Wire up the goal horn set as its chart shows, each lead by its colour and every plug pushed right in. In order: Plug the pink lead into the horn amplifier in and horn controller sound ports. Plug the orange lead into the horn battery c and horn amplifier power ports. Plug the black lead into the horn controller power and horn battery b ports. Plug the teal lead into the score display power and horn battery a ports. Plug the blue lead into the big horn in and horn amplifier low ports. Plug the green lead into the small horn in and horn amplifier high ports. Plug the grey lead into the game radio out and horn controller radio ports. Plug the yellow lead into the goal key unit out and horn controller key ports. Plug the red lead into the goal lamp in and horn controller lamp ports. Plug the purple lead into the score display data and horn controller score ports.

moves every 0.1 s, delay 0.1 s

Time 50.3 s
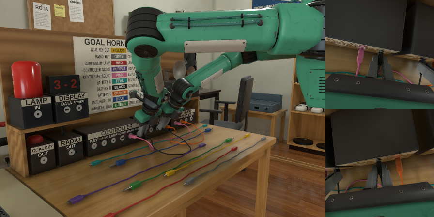C511 R496579546455586525567514573011e598493568 L477578524472585544567485573011e491485419

hold
R502499500500500500512 L502499499499500500512
hold
L502498499
R502499499
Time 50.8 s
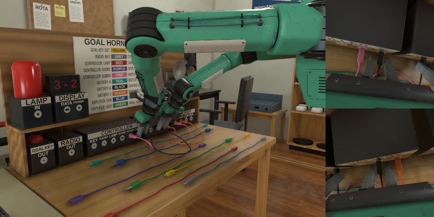C511 R497579546455586525567514573023e598493568 L477578524472585544567485573023e491485419

R503498499 L502497499
R507492495 L507492495
R514485491500501500500 L512485489500499500500
R523479486500503500500 L517480480500497500500
R531478485500506500500 L519479473500494501500
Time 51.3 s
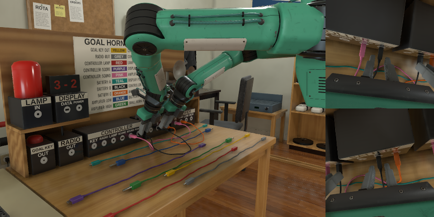C511 R500576543455586525567514573023e599490569 L480574520471585543566485574023e491483416

R535483489500510499500 L516484469499489501500
R535489496500514498500 L510490469498486500500
R533496505500517498500 L501495471498483500500
R530499512500518498500 L494498474498482500500
R527500519500519498500 L489499477498481500500e500498495
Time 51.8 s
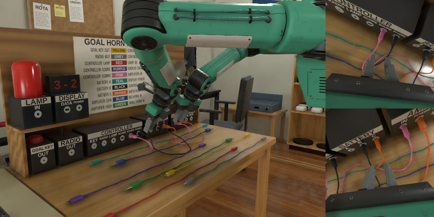C511 R517570541463587534582512556023e603484574 L484568505462586534548487587023e491480404

R524499522500519498500 L486499479498481500500
R523499523500520498500 L484498479498481500500
R523499523500520497500e506499506 L483499478497481500500
R523500523500519497500e506498505 L483499479497481501500e500499503
R523499523501519498500e507500506 L484499480498481501500e500502502
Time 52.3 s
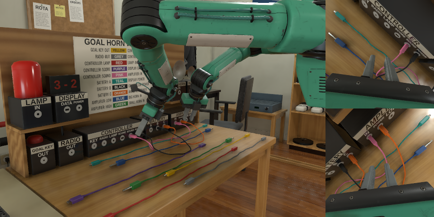C511 R529570552481588544596509525023e608484578 L475568494454588516516490598023e491480401

R524500524501519498500e510503508 L484499479498481500500
R523498523500519498500e509502507 L483497479498481500500
R523500523500519498500 L484499479498482500500
R523499523500519498500 L484499479498481501500
R523499522500519498500 L485498479497481501500
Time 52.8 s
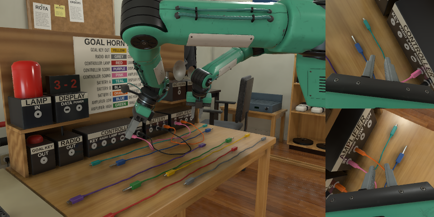C511 R540570564499588547599506491023e613484582 L466569483453588497482493598023e491480400

R523499522501519498500 L485498480497481501500
R524500522501519498500 L485499480498482500500
R523500523500519498500 L484500481498482500500
R519502523500519498500 L483503483498481500500
R516506524500519498500 L482507487498481500500
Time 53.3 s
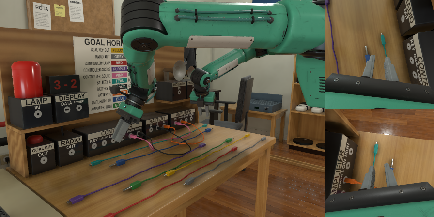C511 R552570575519588545591502458023e619485586 L457569472457588478450497587023e491481400

R509511525500518498500 L480511493498483501500
R503514525500516498500 L479512498498484501500
R499513522501512499500 L481512501498487500500
R498511518501509500500 L484510502499491500500
R499505510 L491505501500495501500
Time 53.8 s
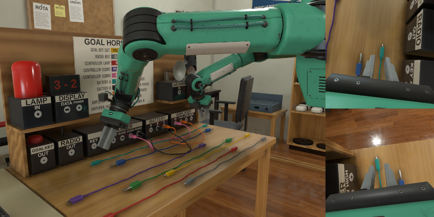C511 R554576588533587538576500434023e619491586 L447575470466587464428501569023e491487409

R500501503500501500500
hold
hold
R503505501500499500500 L498505496
R504511503500498500500 L495511493
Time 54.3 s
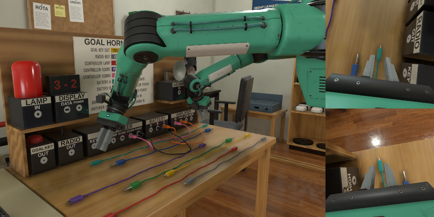C511 R554577589534587537574500433023e619492586 L445576470466587463426500567023e491488411

R505516503500498500500 L494516491
R504516503 L495516493
R503515502500499500500 L497515495
R502513501 L500512498500501500500
R502510500 L501509499
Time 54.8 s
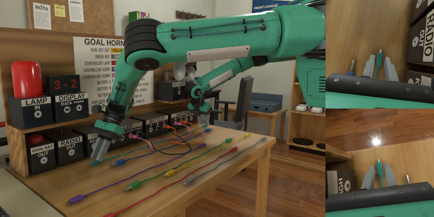C511 R555585591533586538576500435023e619496585 L442585467466587463426500567023e491492411

R502507500 L501506499
R501503500 L501503500
L501501500
hold
R501501500500500500477 L501501500500500500477
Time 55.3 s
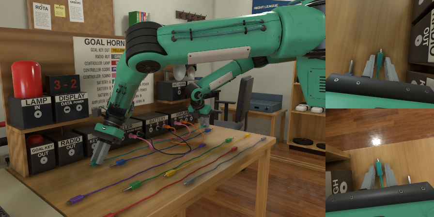C511 R555588591533586538576500435023e618498585 L442587467466587463426500568023e491494412

hold
L502501499
hold
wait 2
R502492496499499500500 L504491499
R502481492499497500500 L505481499499502499500
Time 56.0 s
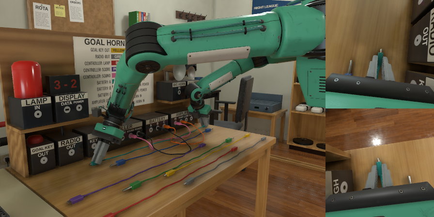C511 R555588591533586538576500435011e618498585 L442587467465587464426499568011e491494412

R502470485500494501500 L506469499500506500500
R503466479500491501500 L508464497500509500500
R500469474500487500500 L508463495500513500500e499478479
R495474473500485499500e498492499 L507467494500516499500e501479478
R488482473500483499500e488487493 L506471494500517499500
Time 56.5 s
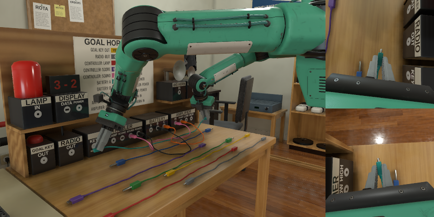C511 R555575582527587542584500445011e621489587 L444573466461586468436500577011e491485403

R482489473500482500500 L506474495500518500500
R477494473500481500500 L505475495500518500500
R476498473500481500500 L505477495500518500500
R475499473500481501500 L504478497500518500500
R476499473500481501500 L503479497500519500500
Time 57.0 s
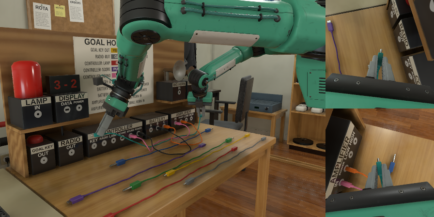C511 R545570568513586549597499475011e613485582 L447560463453587482464499593011e493478389

R475499473499481500500 L501480497500519499500
R475499473500481500500 L499481497500518499500
R475500472500481501500 L498481497500518500500
R475500472500481501500 L498481497500518500500
R476499473499481500500 L498480497501518500500e507495482
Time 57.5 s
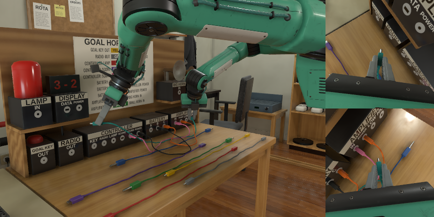C511 R531570554496586550600500509011e604484575 L447550462450586499497499600011e496475376

R476499472499481500500 L498480499501519499500
R475499472500481501500 L498480500500519499500
R475499472500482501500 L498480501500518500500
R475499473500481500500 L498479503500518500500
R475499475500481500500 L498481504500519500500
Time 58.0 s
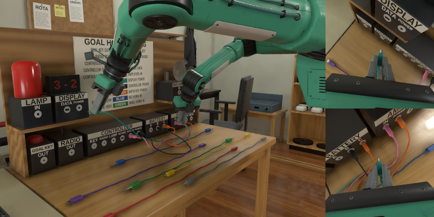C511 R518570540479587546591500542011e596484567 L445540461452586516530499595011e500473366

R473502480500482501500 L495485506500519500500
R470505487499483501500 L492491509501518500500
R469510496499485501500 L488500514500516499500
R470513503500488500500 L485506517500514500500
R476514507500492500500 L485510516500511500500
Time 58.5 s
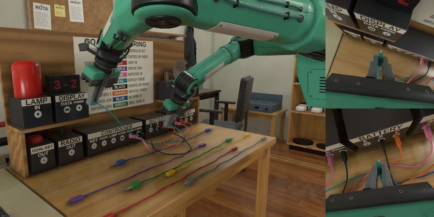C511 R502572531466587537573500568011e591487560 L441534465460586531559499581011e501473364

R482511506500495501500 L488510511500507500500e493500517
R491506504 L494505506
hold
hold
hold
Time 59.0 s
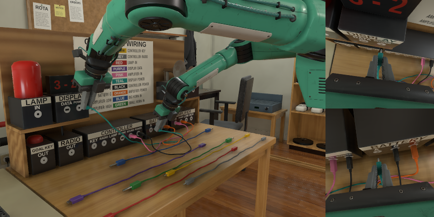C511 R494577534463587534567500574011e589492556 L435538470463586535567499574011e499473370

R501499500
hold
hold
hold
hold
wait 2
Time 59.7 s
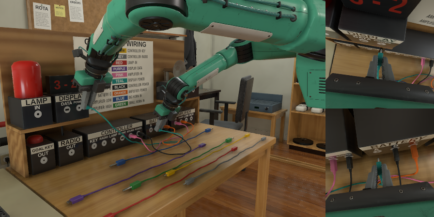C511 R494577534463587534568500574011e589492556 L435538470463586535567499574011e499473370

L501498500500501500500
hold
R501499501 L501499501
R498501503 L498500502
R495504504 L496501504
R495504504 L496502504
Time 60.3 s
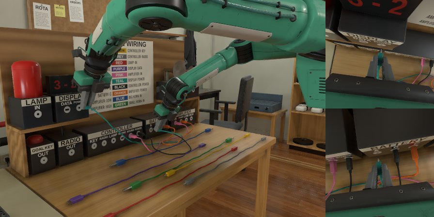C511 R493578535463586534568500574011e589492556 L434539471464586535568499574011e498473371

R496503504 L497502504
R498501504 L497501503
R498501504 L498500503
R499499504 L498499503
R498499503 L498499503
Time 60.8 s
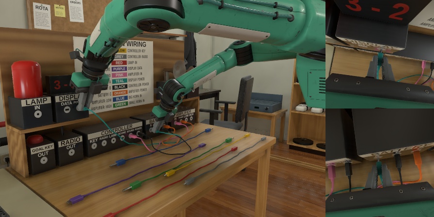C511 R490579537463587534568500574011e588494555 L432540472464586535568499574011e497474373

R498499503 L498499503
R498499503 L497499504
hold
hold
R497499504 L496499504
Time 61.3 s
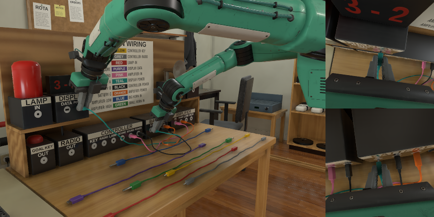C511 R490579537463587534568500574011e588495554 L431540473464587535568498574011e497474375

R494499506 L494499506
R492499508 L492499508
R492499509 L491499509
R493499508 L493499508
R495499505 L493499507
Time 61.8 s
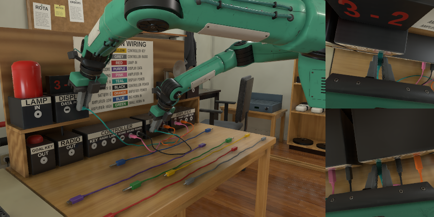C511 R489579538464587533568500574011e587496553 L430540474465587534568498574011e496474377

R498499503 L496499504
R500499500 L499499502
R502499499 L500499500
R503499498 L501499500
hold
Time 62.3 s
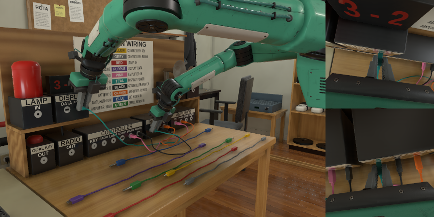C511 R489579538463587534568500574011e588495554 L430540474464587535568499574011e496474376

hold
R503499499500500500512 L501499501501500501512
hold
hold
hold
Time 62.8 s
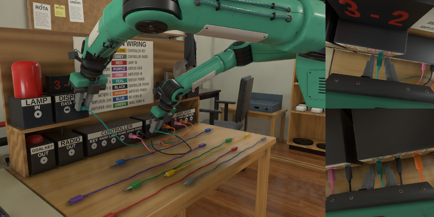C511 R489580538463586534568500574023e588495554 L430540474463586536568498574023e497474375

R503497499 L503497499
R507492495 L508492494
R513485491 L514486488500499500500
R522480487500502500500 L522482481500496500500
R530479485500505500503 L529483476500494500503e511497475
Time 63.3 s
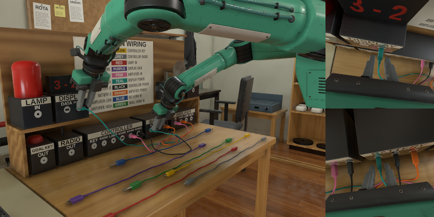C511 R492576535463586534568500574023e589492556 L434537470463586535567498574023e498474371

R534483488500510500500 L533488473499490500500e513497473
R535489492500514499500 L533493473499486500500
R533495500500517499500 L531499474499482500500
R529498507500518500500 L529502476500480500500
R527500514500519500500 L527506478500480501500
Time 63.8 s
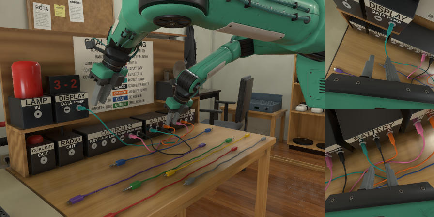C511 R509569531471586541582500557026e592485561 L450533457456586525548499588026e505474357

R525500517500519499500 L525510479500480501500
R524499519500519499500 L524515480499480500500
R523499518500519500500 L524518481499480500500
R523500518500519500500 L524520482499480500500
R523500518500519500500 L523521484500480500500
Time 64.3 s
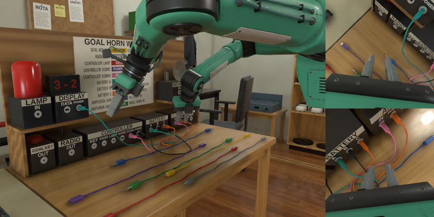C511 R521570540487586548596500527026e595485565 L462541446450586508514499599026e508477352

R523499518500519500500 L523521490500481500500e493498511
R524499518500519500500 L523520497500481500500
R524499518500518500500 L522519507499480501500
R524499518500518500500 L521521514499480500500
R523499518500519500500 L518521519500480500500
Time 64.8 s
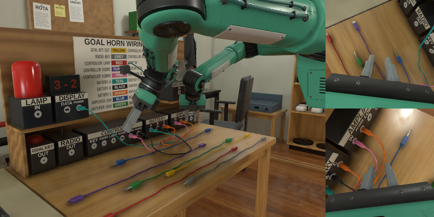C511 R532570549503587550600500493026e600486571 L473552444451586490478499598026e503477359

R523500518500519500500 L513520519500480500500
R523501517500519500500 L505520520500480501500
R523503517500519499500 L496520520500481501500
R522505516500519500500 L488522522500481500500
R521508516500519500500 L483523523500482500500
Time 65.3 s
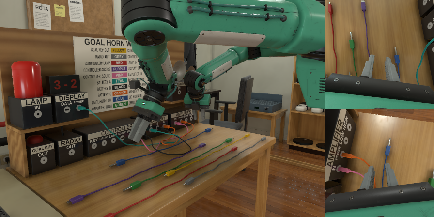C511 R544571558520587546592500460026e606488577 L475564455458587473445500584026e494479382

R520511514500518500500 L481523524500484500500e493511543
R519512513500517500500e508510506 L480521523500487501500
R516510511500514500500 L483516520500491501500
R513506509500511500500 L488511516500495500500
R509505504500507500500 L494507508
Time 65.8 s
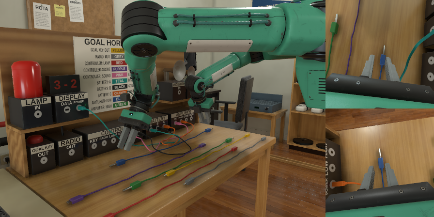C511 R552576565532587538576500435026e612492581 L465575466466587463427500568026e491484403

L498501503
L501498500501500501500
L501498500
hold
R501500501 L501500500
R502506502 L501505499
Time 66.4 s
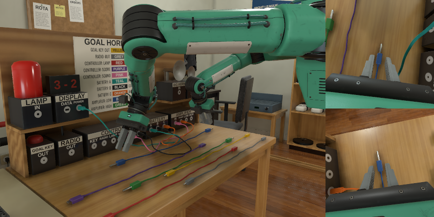C511 R554577565534587537573500432026e613493582 L464576468466587463426500567026e491486406

R503512503 L500512499
R503516504 L499516499
R503516504 L499517500
R503514502 L500514500
R502511500 L502511500
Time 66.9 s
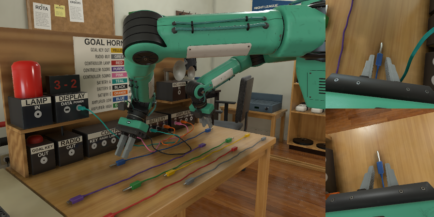C511 R554583567534587537573500432026e613497581 L463583467466587463426500567026e491489407

R501509500 L502509500
R501507500 L501506500
L501502500
hold
hold
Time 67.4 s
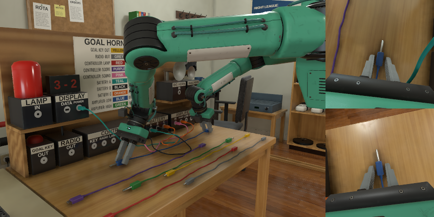C511 R555588567534587537573500432026e613499581 L463587467466587463426500567026e491492408

R501500500500500500474 L501500499500500500474
hold
hold
hold
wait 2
R504492497 L504492497
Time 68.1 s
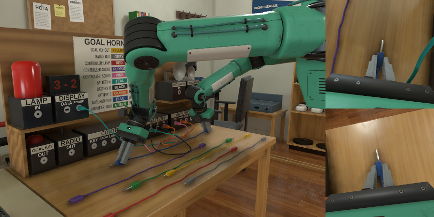C511 R555588567534587537573500432014e612499581 L463587468466587463426499567014e491492408

R508484493500499500500 L508483494
R515479487500497500500 L515476488500502500500
R523479480500496500500 L524476481500504500500
R531483473500495500500 L532481472500506500500
R536487468500493500500 L538486467499508500500
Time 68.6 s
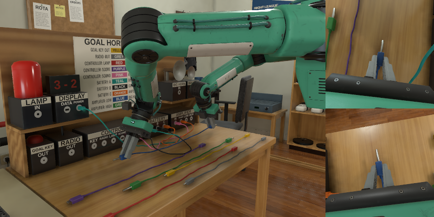C511 R560581562532587538576500435014e615495583 L469580463465587465428499570014e491487400

R538490465500492499500 L542489464499508500500
R538491465500492499500 L542489465499508499500
R537491467500492499500e501500500 L540487468500508499500e508494467
R534490470500492500500e500497500 L537484474500509500500
R524489479499490500500e499492500 L531481490500512500500
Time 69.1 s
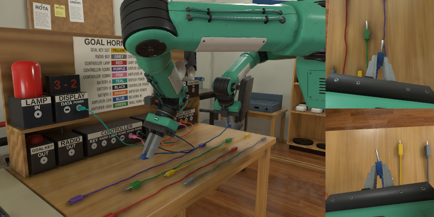C511 R578575545527586543584500446014e619492586 L489573445460587470439500579014e494484381

R512488490499487500500e499491499 L524478508499514500500
R497489504500485499500 L517475529499516500500
R487491513500483500500 L513474544500517500500
R482495519500482500500 L511476552500518500500
R480497521500481500500 L511477554500519500500
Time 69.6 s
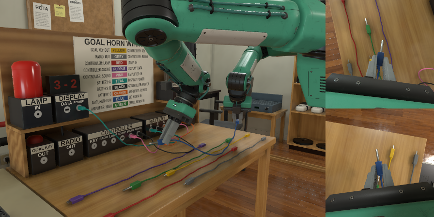C511 R582570541516587547595500468014e619487587 L500562452454586481462500592014e494479383

R479498521500481500500 L512477554500519500500
R478498521500481501500 L512477554501519500500e498484542
R479499521500481501500 L512477554501518500500
R479500521500481500500 L512476555500519500500
R479499520500481500500 L512477554500519500500
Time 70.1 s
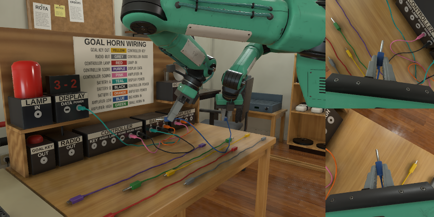C511 R570570552499587550600500502014e623481589 L506551480450586498495499600014e492471405

R478499520500481500500 L512478553501519500500
R478499520500481501500 L512478553501518500500
R479499520499482501500 L512477553501518500500e507486533
R479499520499482500500 L512477554500519500500
R479500520500482500500 L512478553500519500500
